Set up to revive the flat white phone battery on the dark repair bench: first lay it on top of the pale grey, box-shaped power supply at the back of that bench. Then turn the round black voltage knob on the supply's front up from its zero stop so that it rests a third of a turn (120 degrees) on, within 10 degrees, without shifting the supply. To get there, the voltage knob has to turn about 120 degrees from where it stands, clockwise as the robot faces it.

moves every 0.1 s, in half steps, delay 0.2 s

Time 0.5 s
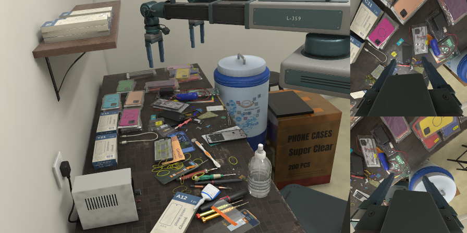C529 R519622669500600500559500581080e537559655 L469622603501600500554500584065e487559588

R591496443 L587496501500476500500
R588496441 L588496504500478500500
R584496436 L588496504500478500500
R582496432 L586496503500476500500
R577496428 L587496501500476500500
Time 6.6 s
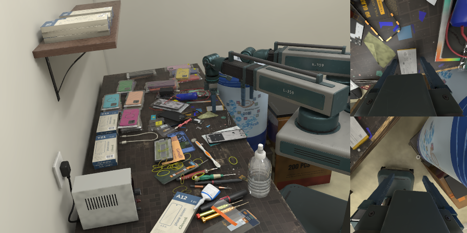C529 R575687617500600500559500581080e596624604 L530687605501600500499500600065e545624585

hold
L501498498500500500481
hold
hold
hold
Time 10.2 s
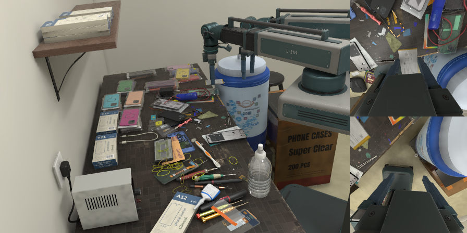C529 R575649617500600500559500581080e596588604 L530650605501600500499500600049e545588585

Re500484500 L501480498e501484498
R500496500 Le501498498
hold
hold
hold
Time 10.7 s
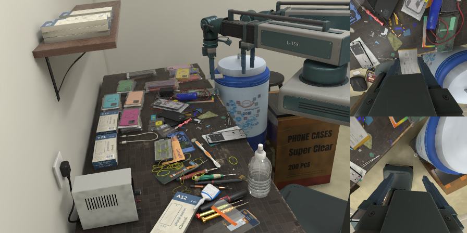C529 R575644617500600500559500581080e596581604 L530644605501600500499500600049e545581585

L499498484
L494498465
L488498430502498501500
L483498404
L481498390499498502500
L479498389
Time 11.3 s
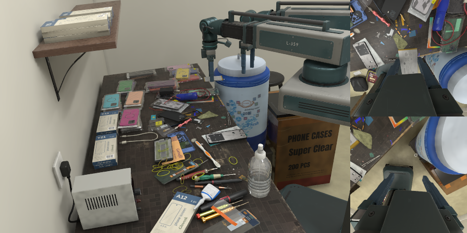C529 R575644618500600500559500581080e596581604 L529644595500600501498499600049e544581578

L476498389497498500500
L474498389
L474498389500498500500
L472498391500498500500
L471498390499498502500
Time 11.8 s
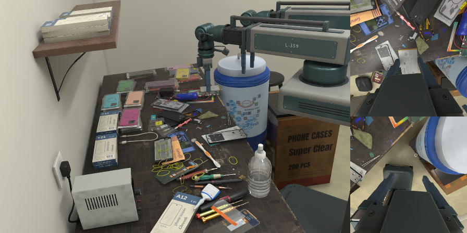C529 R575644617500600500559500581080e596581604 L522644567500600500497500600049e542581553

L470498391499498502500
L468498393
L467498395497498500500
L465498393497498500500
L464498392
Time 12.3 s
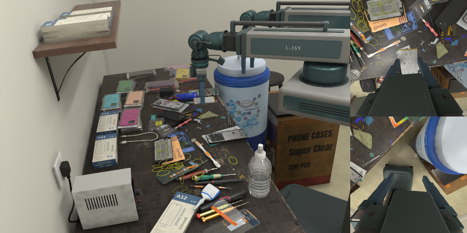C529 R575644617500600500559500581080e596581604 L514644538500600501496499600049e537581530

L461498393500498500500
L459498396499496502500
L456498396497496500500
R503498500 L455498398
L452498398
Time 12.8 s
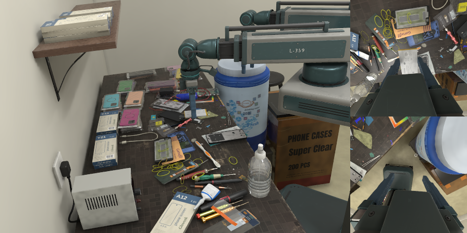C529 R575644617500600500559500581080e596581604 L504644511500600501493499600049e530581509

L451498400499498502500
L447498402
L445498403498496499500
L443498404
L440498407
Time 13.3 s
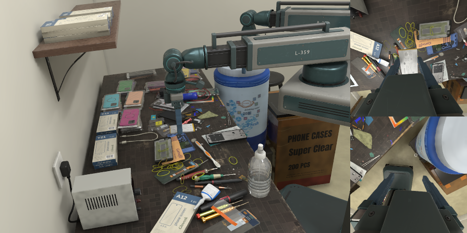C529 R575644617500600500559500581080e596581604 L491644485500600500492499600049e517581488

L436498409499498502500
L434498412499496502500
L430498414
L426498416
L422496421499498502500
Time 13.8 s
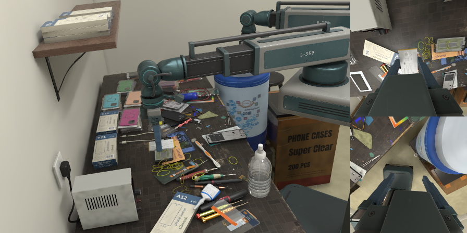C529 R575644617500600500559500581080e596581604 L474644461500600500489500599049e500581469

L421496425499496502500
L418496430500496500500
L412496433500496500500
L409496438
L411496445499498502500
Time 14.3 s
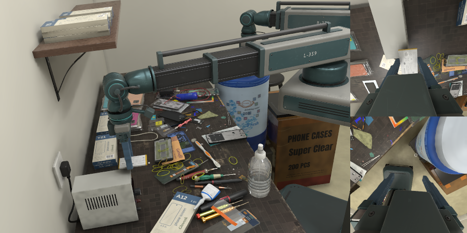C529 R575644617500600500559500581080e596581604 L453644441500600500487500599049e479581450

L432496461
L457496477499498502500
L482496491
hold
hold
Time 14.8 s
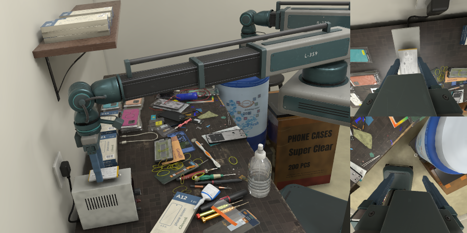C529 R575644617500600500559500581080e596581604 L435644431500600500485500599049e459581439

hold
hold
hold
L503496502
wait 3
R503502500 L503500500
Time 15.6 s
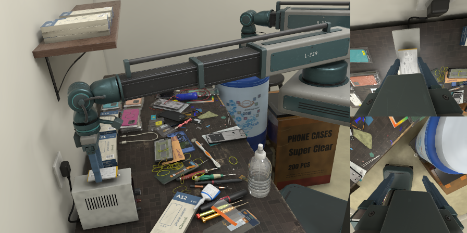C529 R575644617500600500559500581080e596581604 L435644430500600500485500599049e458581439

R503514500e500516500 L503510500e498516499
R502524501e500526500 L503522500e498526499
R502524501e500526500 L502522501e498526499
hold
hold
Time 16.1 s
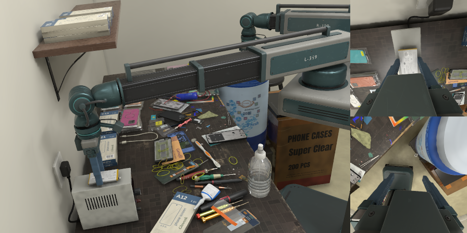C529 R575647617500600500559500581080e596583604 L435647430500600500485500599049e458583439

hold
hold
L503496500500500500516
hold
hold
hold
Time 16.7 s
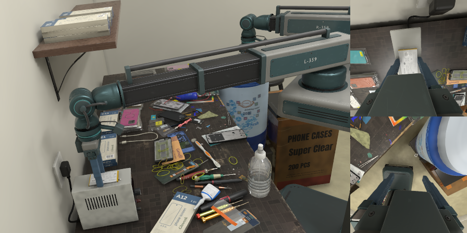C529 R575648617500600500559500581080e596585604 L435648430500600500485500599049e458585439

hold
L504496501499500504500
L509496502498500513500
L518492503496500525500
L526488505497500533500
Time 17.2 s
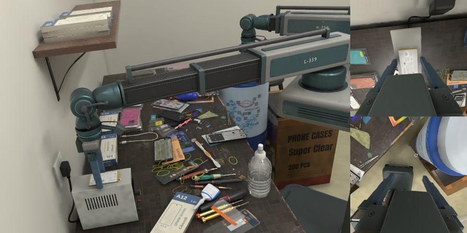C529 R575648617500600500559500581080e596585604 L435648430498600499485500599065e459585439

L534482508498500539500
L540476510500498540500
L549470512505498539500
L553468513512498537467
L558466516517496533500
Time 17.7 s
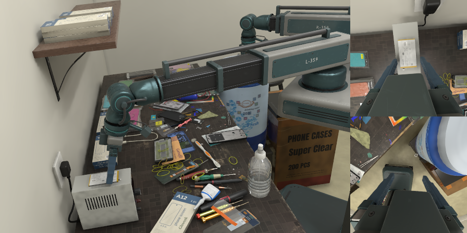C529 R575648617500600500559500581080e596585604 L441645432471596498484498599065e483585442

L558464519524496528500
L557466521530496523500
L553466520534498518500
L550466520536498515500
L544466518534500511500
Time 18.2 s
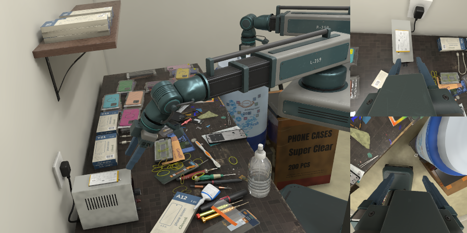C529 R575648617500600500559500581080e596585604 L457637437444582514484473595035e512585440

L532472514527500508500
L518482509518500503500
L509490504
hold
hold
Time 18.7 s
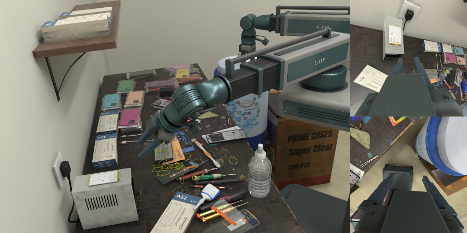C529 R575648617500600500559500581080e596585604 L465630440438572532486450586032e524585434

hold
R502502501 L502500501
R502512501e500512500 L502510501e500512500
R502524501e500526500 L502524501e500526500
R500538500e500538500 L502536501e498538499
R500550500e500544500 L502548501e497544500
R503560500e501548498 L500556500e493548502
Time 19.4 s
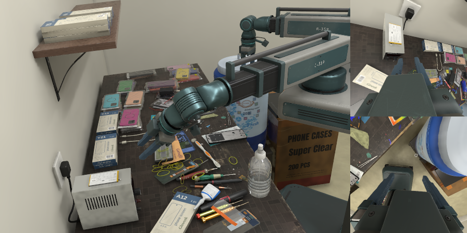C529 R575650617500600500559500581080e596588604 L465633440438572532486450586032e524588434

R503558500e501546498 L500554500e494546501
R502556501e500546500 L503550500e498546499
R502558501e500546500 L503550500502500504500e500546500
R502556501e500546500 L502548501e500546500
R500558500e500546500 L502550501e499546502
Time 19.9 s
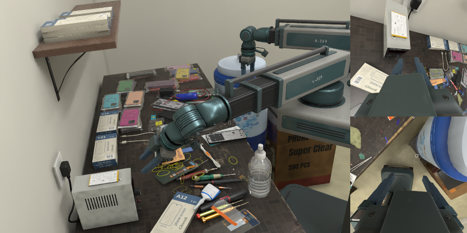C529 R575663617500600500559500581080e596600604 L465646440439573531486451586032e524600434

R500558500e500546500 L502550501e500546500
R503556500e500546500 L503550500e498546499
R503556500e501546498 L502550501e498546499
R502556501e500546500 L502548501e500546500
R502554501e500546500 L500546500e500546500
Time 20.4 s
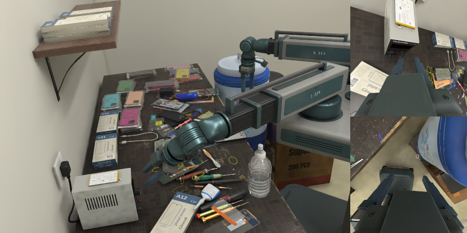C529 R575675617500600500559500581080e596613604 L465658440439573532486451586032e524613434

R502546501e500546500 L501540498e504546498
R500532500e500534500 L503526500e504534498
R500514500e500516500 L502510501e503516500
hold
hold
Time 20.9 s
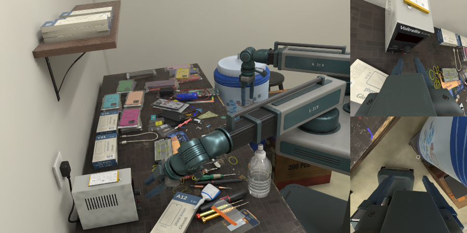C529 R575687617500600500559500581080e596624604 L465669440438572532486450586032e524624434

hold
hold
L496498499
L490496497
L481496495
L475496496
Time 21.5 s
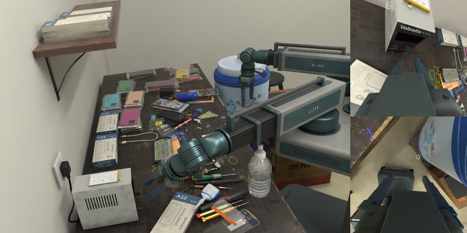C529 R575687617500600500559500581080e596624604 L464670440438572532486450586032e524624434

L478496496
L485496496
L493496500
hold
L502496501499500502500
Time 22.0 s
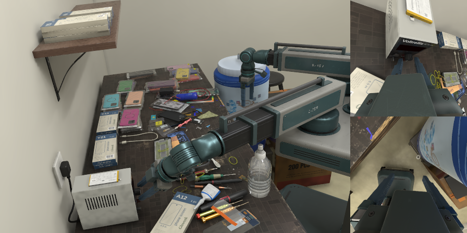C529 R575687617500600500559500581080e596624604 L459670439438572532487450585032e519624432

L502496501499500502487
L502496501
hold
hold
hold
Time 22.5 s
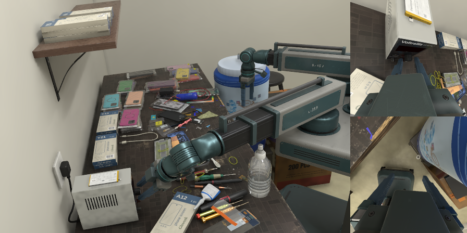C529 R575687617500600500559500581080e596624604 L459669439438571532487450586032e519624433

hold
hold
L503496500500500500497
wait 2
L503496500496498502500
L503496500491496506500
L501496498481494508500
L501496498473494509500
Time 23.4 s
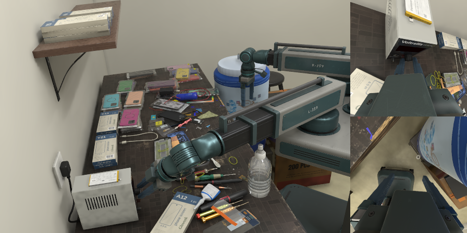C529 R575687617500600500559500581080e596624604 L459669439437571531487451586022e519624433

L501496498467494510500
L501496498466496509500
L501496498465498506500
L501494498465500503500
L501494498464500501500
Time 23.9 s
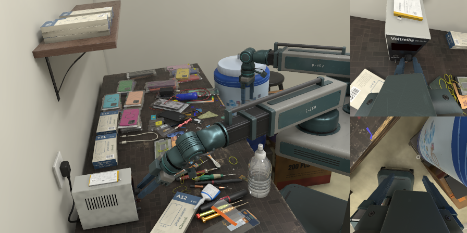C529 R575687617500600500559500581080e596624604 L459670439431572510485472595022e524624444

L503494500464500501500
L502494501465500496500
L502494501465500493500
L503494500466500492500
L503496500467500490500
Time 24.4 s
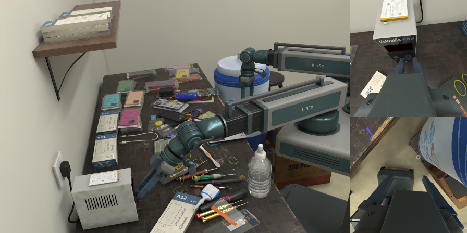C529 R575687617500600500559500581080e596624604 L459670438432572486484504599022e524624456

L503496500468500486500
L502496501469498484500
L502496501471496483500
L502496501473494482500
L503496500479496484500
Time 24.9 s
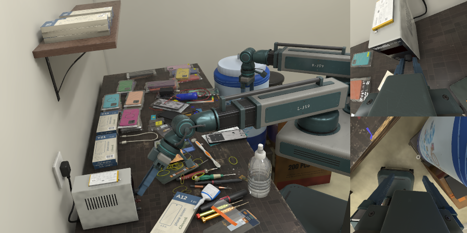C529 R575687617500600500559500581080e596624604 L459670438440572464485534593022e520624467

L503496500487496490510
hold
L502496501498500499500
hold
hold
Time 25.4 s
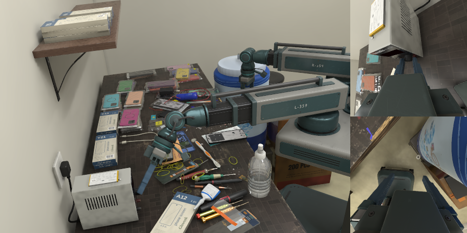C529 R575687617500600500559500581080e596624604 L459669438451571450486550586022e514624474

hold
hold
L503498500506502505500
L503498500512504511500
L503498500521506516500
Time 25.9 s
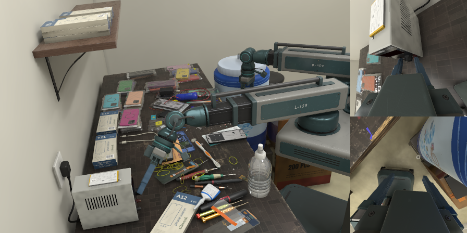C529 R575687617500600500559500581080e596624604 L459669438450571451486550586032e514624474

L500498500527508521500
L500498500533506520500
L500496503534504518500
L500498503536502515500
L502498501536502512500
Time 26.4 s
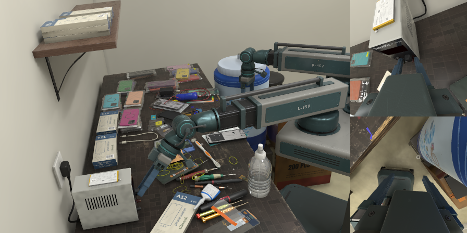C529 R575687617500600500559500581080e596624604 L459669438437572469485527595032e521624466

L502498501538500509500
L502498501538500506500
L502498501539500505500
L502496501539502502500
L502498501538502499500
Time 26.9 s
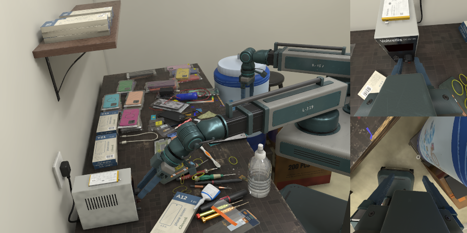C529 R575687617500600500559500581080e596624604 L459669438431572491484496599032e525624454

L502498501538504496500
L500498503536506492500
L502498504536506489500
L502498501530506490500
L502496501522506491500
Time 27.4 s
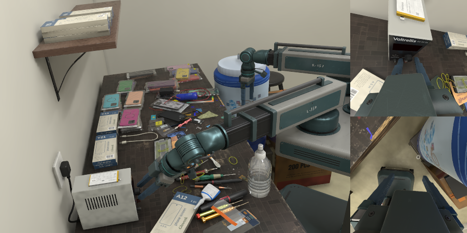C529 R575687617500600500559500581080e596624604 L459669439433571520486461591032e523624440

hold
hold
hold
L502498501500500500487
hold
hold
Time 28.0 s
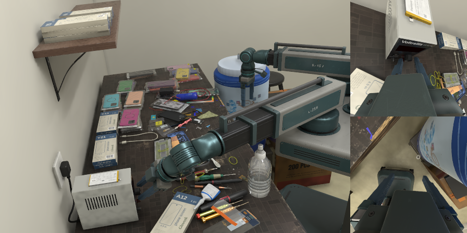C529 R575687617500600500559500581080e596624604 L459669439437571532486450586032e519624433

hold
hold
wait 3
L502496501496498502500
L500496500491498506500
L500496500481496508500
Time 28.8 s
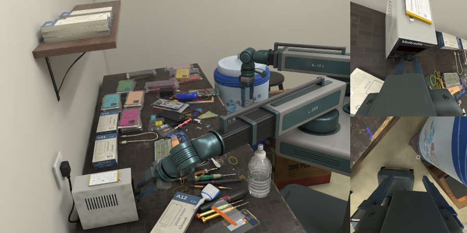C529 R575687617500600500559500581080e596624604 L459669439437571531486450586022e519624433

L500496500472494511500
L501496498467494510500
L501496498466496509500
L501496498465498506500
L501494498465498503500
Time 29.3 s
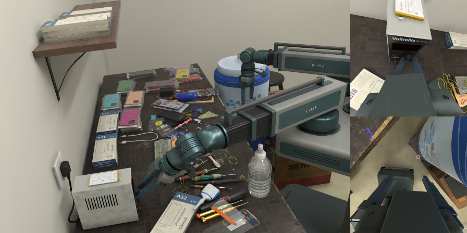C529 R575687617500600500559500581080e596624604 L459670439431572513485469594022e523624442

L501494498464500501500
L502494501466500499500
L502494501465500496500
L502494501465502493500
L503494500466502492500
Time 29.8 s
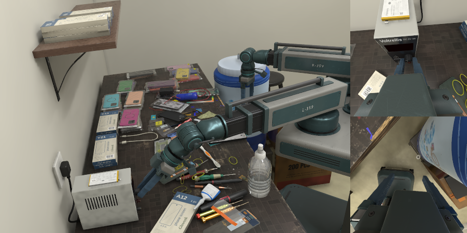C529 R575687617500600500559500581080e596624604 L459670438431572488484500599022e525624454

L503494500467500490500
L503496500467498487500
L503496500469498484500
L503496500471496483500
L502496501472494481500
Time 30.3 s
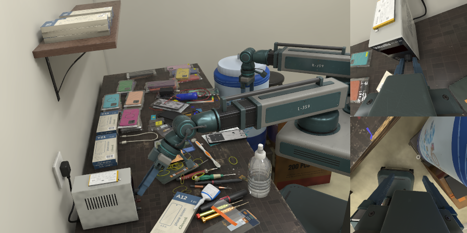C529 R575687617500600500559500581080e596624604 L459669438439571466485532594022e521624465

L502496501479494484500
L502496501487496490500
L503496500
hold
hold
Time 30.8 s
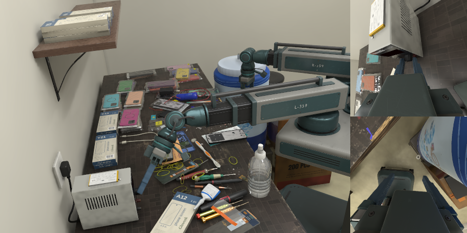C529 R575687617500600500559500581080e596624604 L459669438451571450486550585022e514624474

hold
L502496501500500500510
hold
hold
hold
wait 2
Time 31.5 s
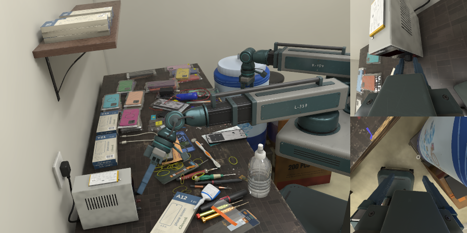C529 R575687617500600500559500581080e596624604 L459669438451571450486550585031e514624474

hold
L512496501
L523496503
L542496507
L558498509
L567498511
L566496510
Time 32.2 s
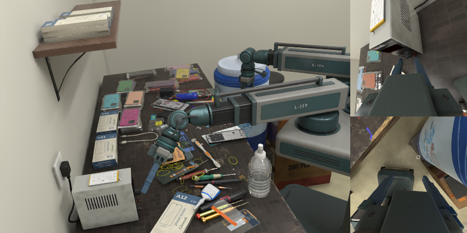C529 R575687617500600500559500581080e596624604 L463669439451571450486550585032e519624475

L550496508
L532498504
L514498501
hold
hold
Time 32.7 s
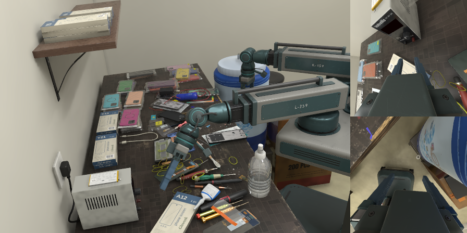C529 R575687617500600500559500581080e596624604 L477669441451571450486550585032e532624477

hold
hold
hold
hold
hold
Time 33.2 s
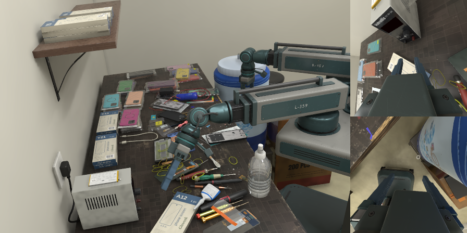C529 R575687617500600500559500581080e596624604 L478669441451571450486550585032e533624477

hold
hold
hold
hold
hold
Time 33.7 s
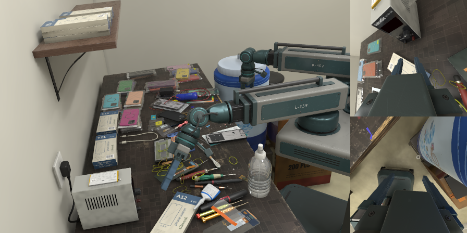C529 R575687617500600500559500581080e596624604 L478669441451571450486550585032e533624477

done
